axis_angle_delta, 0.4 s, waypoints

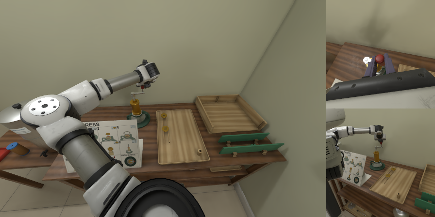R 880 87 338, 67 32 -67, 43 -90 0, 21. Base. Camera 253 -6 704, 73 -5 -69, -7 -100 0

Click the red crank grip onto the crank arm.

position: 0.9 0.4 -1.2; rotation: 0.23 -0.90 -0.37 0.3; gripper: 0.0
base: 0.0 0.0 0.0
